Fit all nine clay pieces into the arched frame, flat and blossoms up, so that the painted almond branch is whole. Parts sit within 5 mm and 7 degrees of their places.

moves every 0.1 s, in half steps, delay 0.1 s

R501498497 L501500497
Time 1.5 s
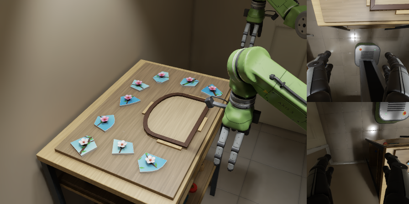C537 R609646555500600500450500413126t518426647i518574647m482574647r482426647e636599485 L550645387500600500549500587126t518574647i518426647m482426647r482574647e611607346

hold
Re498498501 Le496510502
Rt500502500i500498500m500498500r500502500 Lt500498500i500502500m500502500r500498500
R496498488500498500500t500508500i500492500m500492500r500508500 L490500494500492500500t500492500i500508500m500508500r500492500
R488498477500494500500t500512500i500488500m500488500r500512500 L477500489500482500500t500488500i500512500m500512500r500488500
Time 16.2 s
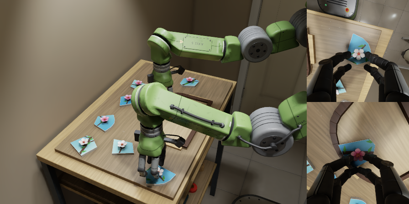C537 R503669470500600501538501408014t518486646i518516646m482505642r482494643e581608466 L495670389501600500472500404032t518524647i518476647m482476647r482524647e569626380

R503502501 L503510501
R501504502 L503510501
R499506503 L503510501
R501506502 L503506501
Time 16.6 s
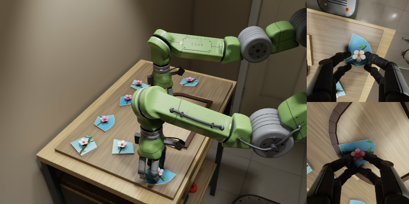C537 R503671470500600501538501408014t518486646i518516646m482505642r482494643e581609466 L495672389501600500473500404032t518524647i518476647m482476647r482524647e569627380

R503504501
R502502499
hold
hold
hold
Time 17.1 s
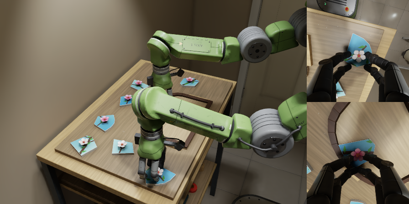C537 R503672470500600501538501408014t518486646i518516646m482505642r482494643e580609467 L495673390500600500473500404032t518524647i518476647m482476647r482524647e569627380

hold
R503500501t500513494i500483493m500489495r500510495 Lt500496500i500504500m500504500r500497500
Rt500504499i500495499m500497499r500503499 Lt500490500i500509500m500509500r500491500
Rt500499500i500501500m500501500r500499500 Lt500498499i500503499m500503499r500497499
Rt500498500m500501500r500499500 Lt500493497i500511496m500511496r500488496
Rt500498500i500502500m500502500r500498500 Lt500487494i500519492m500518492r500482492
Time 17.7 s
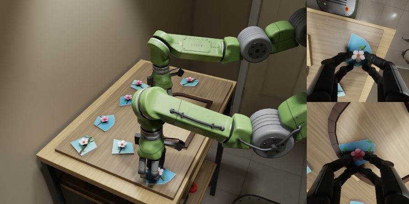C537 R503671470500600501538501408016t518485646i518517646m482507643r482493643e580609467 L495673389500600500473500404023t518520647i518481646m482482646r482519646e569627380

Rt500498500i500502500m500502500r500498500 Lt500486494i500519492m500518492r500482492
Rt500493500i500507500m500509501r500491501 Lt500494498i500508497m500504499r500496499
Rt500491500i500510500m500512502r500488502 Lt500494499i500507498
Rt500490501i500511501m500512503r500488503 Lr500501502
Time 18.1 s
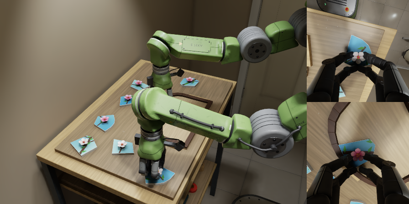C537 R503672470500600501538501408023t518481646i518520645m482512644r482488644e580609467 L495673390501600500472500404016t518517645i518485645m482493642r482507642e569627380

Rt500493500i500509501m500509502r500491502 Li500508498
R503496501t500495500i500507501 L502496499i500509497
R503486501t500499500i500506502m500503501r500497501 L503482501
R504472500i500501501 L503466501
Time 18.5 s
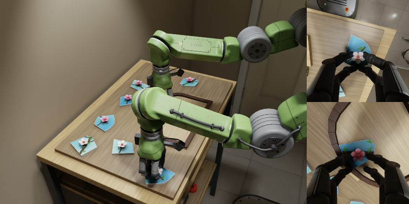C537 R503671470500600501538501408042t518472646i518529646m482522646r482477646e580609467 L495673389501600500473500404016t518516646i518484646m482492642r482508643e569627380

R504460500t500506499i500490498m500492498r500508498 L503454501498502501500
R503458503498504501500t500502500i500497499m500501500r500499500 L504452505498506501500t500493498i500510497m500502500r500498499
R502468514498514501500i500498500m500501500r500499500 L509466520500522500500t500492497i500513495m500504499r500496498
R503484527500526500500t500506499i500492498m500494498r500506498 L514482537500542500500t500490496i500515494m500507498r500493497
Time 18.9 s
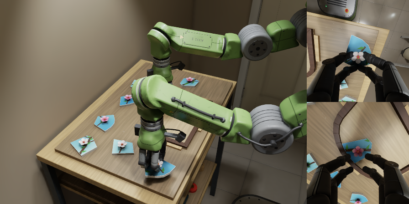C537 R503664470500600501536501407034t518475646i518525646m482520646r482479646e581607467 L495664390500600499469499405016t518516646i518484646m482493643r482507643e568624380

R505494541500542500500t500501501i500498501m500503501r500498501 L522492560500566500500t500488495i500518492m500508496r500491496
R504496555500556500500m500503501r500497501 L528496577500588500500t500486494i500520491m500510495r500490495
R505498561500564500500t500498501 L533498590500602500500t500484493i500522489m500512493r500488493
R507498565500568500500t500499500 L536498596502608499500i500522490
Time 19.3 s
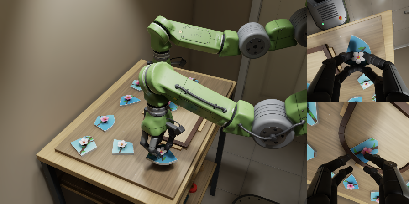C537 R504662480500600501502501400031t518477647i518523647m482522647r482478646e580607470 L500663404500600499424499435014t518516646i518485645m482494642r482506642e570622382

R507500565500568500500 L536498596502610499500t500482492i500524489m500514493r500486493
R507498565500568500500 L533498595502610499500i500523490
R507498565500568500500 L533498595502610499500
R506498563501568502500 L535498594503610501500
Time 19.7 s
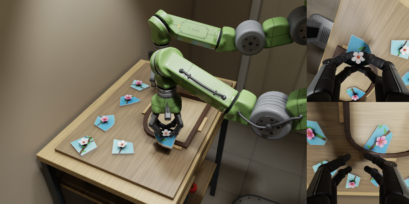C537 R505663494501600500453500412032t518476647i518524647m482524647r482476647e579607476 L507663425500600499401500511014t518516646i518486645m482495642r482506642e572619387

R506498563501570502500 L536498596503610501500
R506498563501570502500 L535498594502610499500
R505498566500570500500 L534496597502610499500
R505498566500568500500 L533498595503610501500
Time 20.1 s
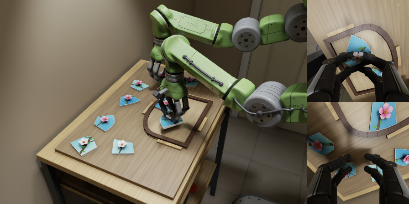C537 R505662508500600500415500447032t518476647i518524647m482524647r482476647e579607483 L514663445500600499441501581014t518516646i518486645m482495642r482506642e570616394

R507498565501568502500 L533498595503610501500
R507498560501568502500 L534498592502608499500
R506498559502566499500 L532496588502604499500
R506500554502560499500 L528498579502594499500
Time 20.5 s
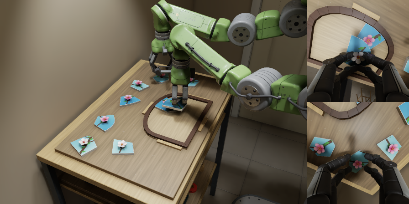C537 R506663522500600500400500495032t518476647i518524647m482524647r482476647e577605490 L521663466500600499518501598014t518516646i518486645m482495642r482506642e568611404

R504504540501546502500 L522504560503574501500
R503510527501530502500 L516510541503550501500
R503516512501516502500 L506516519502524499500
R503518501 L502520504502508499500
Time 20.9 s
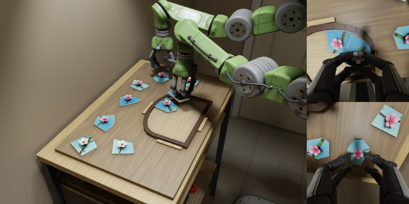C537 R506665530500600500403500525032t518476647i518524647m482524647r482476647e576603494 L525664478500600499562500579014t518516646i518486645m482495642r482506642e567607413

R502518495 L501518497
R501512497502500499500 L500514496
R501504497
hold
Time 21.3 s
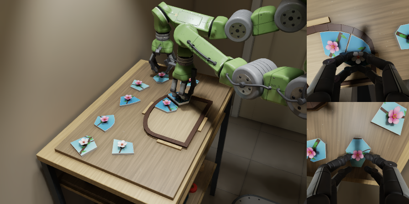C537 R506668530500600501404500526032t518476647i518524647m482524647r482476647e576604495 L525668478501600500563500578014t518516646i518486645m482495642r482506642e567609414

hold
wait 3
R502498495 L500500496
hold
L500498496
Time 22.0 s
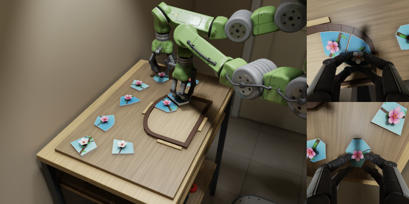C537 R506668530500600501404500526032t518476647i518524647m482524647r482476647e576604495 L525668478500600500563500578014t518516646i518486645m482495642r482506642e567609413

hold
hold
L503498497500502500500
R501502497 L502500495502502499500
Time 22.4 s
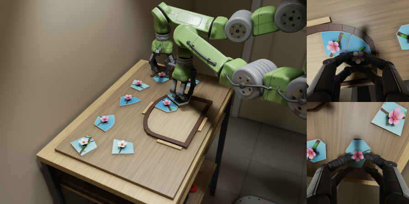C537 R506668530500600501404500526032t518476647i518524647m482524647r482476647e576604494 L525668478500600500563500578014t518516646i518486645m482495642r482506642e567609413

R502506495497500499500 L501502493504502498500
R502508495 L499502494
R501506497 L500504496
R501508497 L501506497
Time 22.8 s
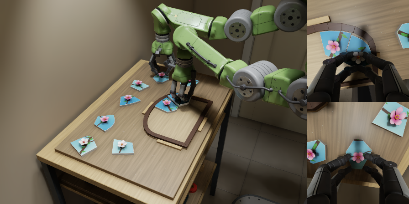C537 R506670529500600499404501526032t518476647i518524647m482524647r482476647e575604495 L525669477501600502564498577014t518516646i518486645m482495642r482506642e567610412

R504510498 L500506500
R504510498 L498506501
R501508497 L498506501
R501504497 L499504498
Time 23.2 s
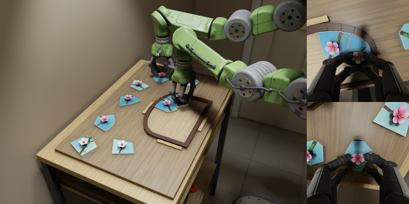C537 R506672529500600499404501526032t518476647i518524647m482524647r482476647e575604495 L524671478501600501564498577014t518516646i518486645m482495642r482506642e567610412

L499504498
L501502497
hold
hold
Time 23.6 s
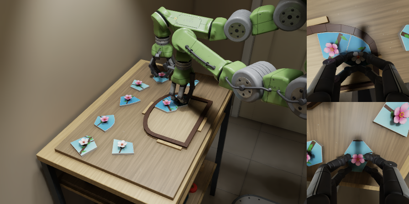C537 R506673529500600499404500526032t518476647i518524647m482524647r482476647e575604495 L524671478501600502564498577014t518516646i518486645m482495642r482506642e567610413

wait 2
Rt500506500i500494500m500494500r500506500 Lt500491497i500512496m500507497r500493497
Rt500512500i500488500m500488500r500511500 Lt500499500i500501500m500501500r500499500
Rt500503499i500494499m500495499r500505499 Lt500501500i500499500m500499500r500501500
Rt500503498i500493497m500492497r500507497 Lt500502500i500498500m500499500r500501500
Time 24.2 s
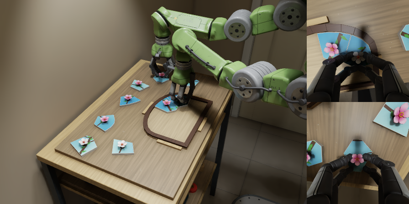C537 R506673529500600499403500526019t518482647i518517647m482520648r482482647e575604495 L524671478501600502564498577016t518517646i518485646m482494643r482507643e567610412

Rt500503497i500495497m500491496r500505497 Lt500502500i500498500m500498500r500502500
Rt500508498i500491497m500488496r500509497 Lt500502500i500497500m500498500r500502500
Rt500510498m500487496r500508498 Lt500507500i500492501m500489502r500510502
Rt500511497i500491497m500487495r500507498 Lt500509500i500491501m500487503r500512503
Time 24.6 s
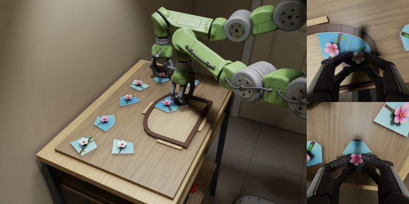C537 R506673529500600499403500526017t519481646i518513645m482517646r482490644e575604495 L524671478501600502564498577019t518519646i518483645m482492643r482509643e567610412

Rt500511496i500489496m500490496r500506498 Lt500509501i500490502m500488503r500512503
Rt500508497i500489496m500497499r500502499 Lt500503500i500490502m500492502r500508502
R501490497r500502500 L501494497t500498500i500491502m500495501
R501476497 L500482496i500492502m500495501
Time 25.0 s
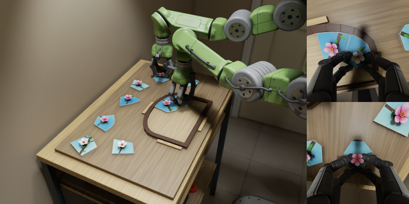C537 R506673529500600499404501526015t519484646i518515646m482507643r482493643e575604495 L524671478501600502564498577035t518527646i518476646m482479646r482522646e567610412

R501460497501498502500 L500468496i500495501m500497501r500502500
R503450497 L501458497500498500500i500503500m500499501
R507454490500488500500 L496462495500490500500i500505499r500501500
R512472482501472497500t500510497i500487495m500495498r500504498e505492491 L488474492500474500500e493494503
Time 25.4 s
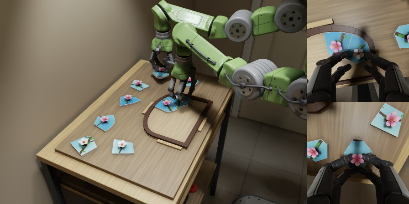C537 R506665529499600500403499525015t519484646i518515646m482507643r482493643e576604494 L524665477501600502563498578037t518524646i518472647m482476647r482524646e567608412

R517488469502450499500t500512496i500484494m500492497r500507497 L478488484500452500500
R524496455500426500500t500514494i500482492m500490495r500509495 L465496476500430500500i500502500
R532498444499408498500t500515493i500479490m500488494r500511494 L457500471500414500500i500501500
R534496439499398498500t500517493i500477489m500487493r500514493 L453498468498406501500
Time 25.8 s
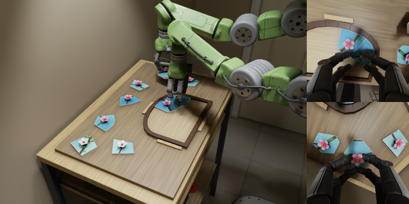C537 R510663522500600500402500481014t519484646i518514646m482506643r482494643e580606490 L518663474501600502526498596033t518524646i518476646m482476647r482524646e565609412

R536498438500394500500t500517492i500475488m500486492r500514492 L452498466498402501500
R535500436500392500500m500486493r500514493 L453498468500400500500
R534500437499392498500i500476489 L453498468500400500500
R534498437499392498500 L451498469498400501500
